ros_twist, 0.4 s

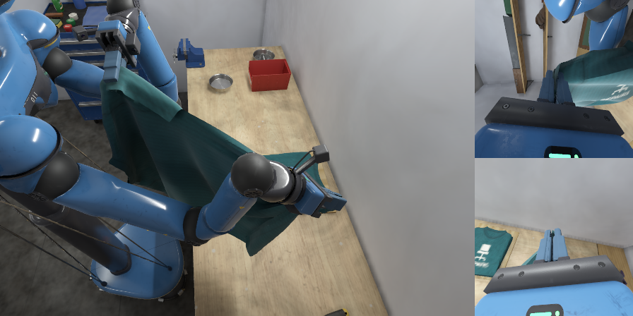R 646 -506 1481, 80 -26 -53, -4 -92 39, 6. L 277 -133 1620, -28 -94 -20, 17 16 -97, 8. Base. Camera 344 -663 1991, 23 54 -81, 93 -37 3

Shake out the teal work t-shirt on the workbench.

right_twist: {linear: {x: 0.000, y: 0.000, z: 0.000}, angular: {x: 0.00, y: 0.00, z: 0.00}}
right_gripper: {position: 0.006}
left_twist: {linear: {x: 0.000, y: 0.000, z: 0.000}, angular: {x: 0.00, y: 0.00, z: 0.00}}
left_gripper: {position: 0.007}
cmd_vel: {linear: {x: 0.060, y: -0.043}, angular: {z: 0.193}}
